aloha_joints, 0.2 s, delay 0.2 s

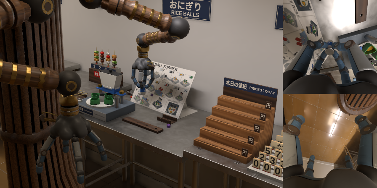R joints 107 84 -126 141 57 -73 2, 301 -443 241, 0 0 -100, 77 64 0, 195, tips 0 -110 179, 109 0 179, 0 109 179, -109 0 179. L joints 15 72 117 115 -61 -74 -45, 210 674 166, 0 1 -100, 6 -100 -1, 26, tips 0 22 178, 23 0 179, 1 -24 178, -23 -1 179. Torso joints 517. Base. Camera 859 -1475 883, -28 90 -33, 96 29 1
[0.258, 1.257, 2.049, 2.006, -1.064, -1.298, -0.784, 0.13, 0.000, 0.022, 0.178, 0.023, 0.000, 0.179, 0.001, -0.024, 0.178, -0.023, -0.001, 0.179, 1.859, 1.472, -2.205, 2.466, 0.993, -1.278, 0.034, 1.00, 0.000, -0.110, 0.179, 0.109, 0.000, 0.179, 0.000, 0.109, 0.179, -0.109, 0.000, 0.179, 0.517, 0.000, 0.000, 0.000]

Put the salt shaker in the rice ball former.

[0.282, 1.377, 1.891, 2.194, -1.223, -1.436, -0.832, 0.06, 0.000, 0.010, 0.173, 0.005, 0.000, 0.170, 0.000, -0.008, 0.170, -0.006, 0.000, 0.170, 1.860, 1.472, -2.206, 2.467, 0.992, -1.277, 0.034, 1.00, 0.000, -0.110, 0.179, 0.109, 0.000, 0.179, 0.000, 0.109, 0.179, -0.109, 0.000, 0.179, 0.517, 0.000, 0.000, 0.000]
